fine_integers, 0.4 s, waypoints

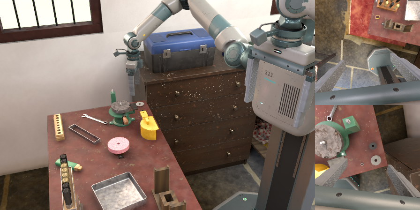R 288 -729 132, 0 -1 -100, -72 -69 1, 113. L 500 202 546, 0 0 -100, 0 -100 0, 128. Base. Camera 1123 571 972, -51 -68 -52, -79 61 -1
28752,-72863,13198,28823,-12351,-11,11307,50048,20217,54615,-31404,-8,24,12800,0,0,0

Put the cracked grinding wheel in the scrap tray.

38495,-68256,14772,28441,-13316,-9,11307,50108,20171,54596,-31415,-8,16,12800,4,-3,2
